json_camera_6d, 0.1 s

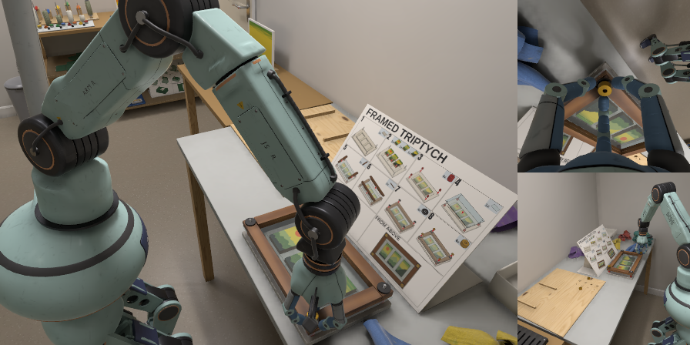R 101 262 660, 1 81 59, -69 -42 59, 28, tips 0 -22 147, 19 11 147, -19 11 146. Base. Camera 1478, -1 -81 -59
{"arm": {"position": [0.101, 0.262, 0.660], "rotation": [-0.722, 0.416, -0.554, -0.692, -0.422, 0.586], "gripper": 0.028, "thumb": [0.000, -0.022, 0.147], "index": [0.019, 0.011, 0.147], "middle": [-0.019, 0.011, 0.146]}, "base": [0.000, 0.000, 0.000]}

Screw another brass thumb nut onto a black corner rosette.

{"arm": {"position": [0.101, 0.262, 0.660], "rotation": [-0.731, 0.410, -0.546, -0.683, -0.427, 0.593], "gripper": 0.019, "thumb": [0.000, -0.017, 0.147], "index": [0.014, 0.008, 0.146], "middle": [-0.015, 0.009, 0.146]}, "base": [0.000, 0.000, 0.000]}
